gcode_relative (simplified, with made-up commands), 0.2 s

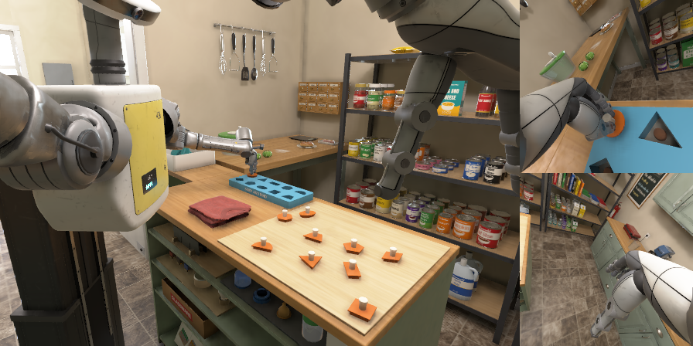R 532 -414 436, 0 0 -100, 100 0 0, 104, tips 9 -10 133, 25 112 135, 7 113 135, -11 113 131. L 313 898 65, 1 6 -100, -16 -98 -6, 8, tips 16 -36 134, 26 -60 136, 6 -60 135, -11 -46 60. Base. Camera 370 -659 515, -1 96 -28, 100 1 0

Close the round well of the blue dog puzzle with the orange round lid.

T2 G91 G1 X0.2 Y0.2 Z-6.0 A0.0 B0.0 C0.0 S0.0
